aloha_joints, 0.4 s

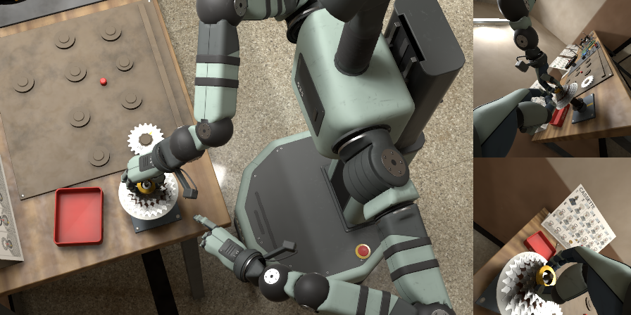R joints 136 -13 57 91 63 -11 24, 500 52 994, -1 0 -100, 97 -23 -1, 34, tips 13 17 105, 20 62 105, 5 64 105, -8 34 53. L joints 122 95 63 133 31 -15 -96, 406 208 998, 27 -39 -88, -50 72 -48, 0, tips 27 -65 79, 24 -93 102, 4 -34 54, -8 -32 49. Torso joints 696. Base. Camera 500 597 2453, -13 -35 -93, -95 31 1
[2.136, 1.657, 1.094, 2.329, 0.533, -0.265, -1.672, 0.00, 0.027, -0.065, 0.079, 0.024, -0.093, 0.102, 0.004, -0.034, 0.054, -0.008, -0.032, 0.049, 2.372, -0.232, 1.001, 1.595, 1.092, -0.189, 0.416, 0.42, 0.013, 0.017, 0.105, 0.020, 0.062, 0.105, 0.005, 0.064, 0.105, -0.008, 0.034, 0.053, 0.696, 0.000, 0.000, 0.000]

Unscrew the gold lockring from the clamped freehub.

[2.136, 1.656, 1.095, 2.328, 0.534, -0.267, -1.671, 0.00, 0.028, -0.066, 0.080, 0.024, -0.093, 0.102, 0.004, -0.034, 0.054, -0.008, -0.032, 0.050, 2.343, 0.095, 0.944, 1.787, 0.615, -0.055, -0.360, 0.24, 0.013, 0.031, 0.102, 0.019, 0.055, 0.104, 0.005, 0.055, 0.104, -0.008, 0.034, 0.051, 0.695, 0.000, 0.000, 0.000]
